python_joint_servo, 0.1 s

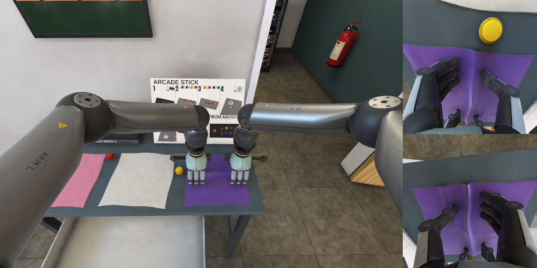R joints 88 22 -115 80 -64 2 -31, 572 -144 819, 0 0 -100, -100 1 0, 39, tips 0 -29 145, 23 27 147, 0 28 146, -23 27 146. L joints 88 3 -117 68 -64 8 -23, 571 18 818, -1 0 -100, 100 -1 -1, 37, tips 0 28 145, 23 -27 146, 0 -27 147, -23 -27 146. Torso joints 762. Base. Head 0 45. Camera 138 -1 1491, 70 0 -71, 0 -100 0
right.servo_j([1.531, 0.389, -1.999, 1.399, -1.120, 0.031, -0.533])
right.gripper.move(0.039)
right.move_thumb(0.000, -0.029, 0.145)
right.move_index(0.023, 0.027, 0.147)
right.move_middle(0.000, 0.028, 0.146)
right.move_ring(-0.023, 0.027, 0.146)
left.servo_j([1.531, 0.055, -2.042, 1.191, -1.119, 0.134, -0.407])
left.gripper.move(0.037)
left.move_thumb(0.000, 0.028, 0.145)
left.move_index(0.023, -0.027, 0.146)
left.move_middle(0.000, -0.027, 0.147)
left.move_ring(-0.023, -0.027, 0.146)
torso.move(0.762)
base.move(0.000, 0.000, 0.000)
head.move(0.000, 0.785)

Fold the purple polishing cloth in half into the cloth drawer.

right.servo_j([1.533, 0.391, -1.998, 1.406, -1.121, 0.029, -0.528])
right.gripper.move(0.040)
right.move_thumb(0.000, -0.030, 0.145)
right.move_index(0.023, 0.032, 0.146)
right.move_middle(0.000, 0.028, 0.147)
right.move_ring(-0.023, 0.028, 0.146)
left.servo_j([1.533, 0.056, -2.040, 1.195, -1.121, 0.132, -0.404])
left.gripper.move(0.041)
left.move_thumb(0.000, 0.030, 0.145)
left.move_index(0.023, -0.029, 0.146)
left.move_middle(0.000, -0.029, 0.147)
left.move_ring(-0.023, -0.030, 0.146)
head.move(-0.002, 0.784)
